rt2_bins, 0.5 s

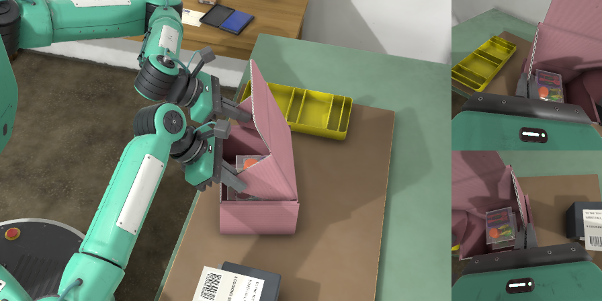R 663 3 166, 66 12 -74, 15 -99 -2, 2. L 642 188 168, 83 20 -52, 24 -97 2, 2. Base. Camera 765 -696 1022, -12 67 -74, 98 19 1

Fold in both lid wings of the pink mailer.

0 122 125 112 132 93 134 255 122 129 113 139 95 121 255 128 128 128
